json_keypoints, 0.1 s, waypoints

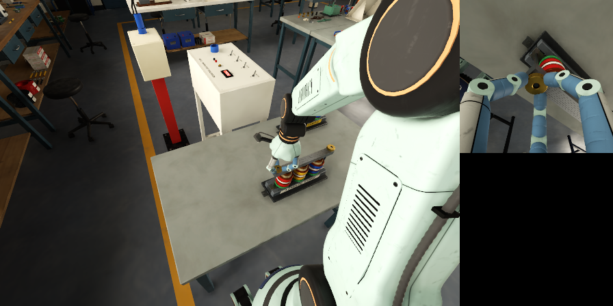R 330 -143 168, 0 0 -100, 21 -98 0, 22, tips 0 -20 146, 16 10 146, -12 13 146. Base. Camera 43 177 709, 59 -27 -76, -42 -91 0
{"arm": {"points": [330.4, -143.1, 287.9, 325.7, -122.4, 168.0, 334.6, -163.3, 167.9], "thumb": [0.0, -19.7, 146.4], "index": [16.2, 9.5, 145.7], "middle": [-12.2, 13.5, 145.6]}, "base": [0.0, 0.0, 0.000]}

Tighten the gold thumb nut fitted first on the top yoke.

{"arm": {"points": [330.7, -141.8, 289.0, 327.9, -128.6, 169.0, 332.9, -154.5, 169.0], "thumb": [0.0, -3.0, 138.3], "index": [-2.1, 2.7, 136.2], "middle": [-0.8, -11.5, 132.6]}, "base": [-0.4, 0.0, 0.000]}
